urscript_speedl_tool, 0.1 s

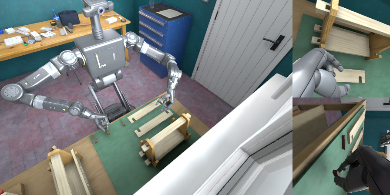R -253 824 444, 39 68 -61, 77 12 63, 0, tips 15 36 124, 16 57 126, 7 44 66, -10 42 58, -22 41 53. L 96 708 539, -77 53 -35, -62 -54 57, 19, tips 14 -23 125, 15 -71 125, 7 -43 74, -10 -41 66, -21 -39 60. Base. Camera 880, 1 75 66, 100 -1 0

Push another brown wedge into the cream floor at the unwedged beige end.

speedl(in_tool([-0.141, 0.222, 0.023, -0.16, -0.75, -0.29]), a=5) # right
rq_move(254) # right
set_thumb([0.000, 0.000, 0.000]) # right
set_index([0.000, 0.000, 0.000]) # right
set_middle([0.000, 0.000, 0.000]) # right
set_ring([0.003, -0.001, 0.011]) # right
set_little([0.000, 0.000, 0.000]) # right
speedl(in_tool([0.004, 0.014, 0.059, -0.02, 0.05, -0.10]), a=5) # left
rq_move(204) # left
set_thumb([0.000, 0.000, 0.000]) # left
set_index([0.000, 0.000, 0.000]) # left
set_middle([0.000, 0.000, 0.000]) # left
set_ring([0.000, 0.000, 0.000]) # left
set_little([0.000, 0.000, 0.000]) # left
set_base([0.000, 0.000, 0.00])
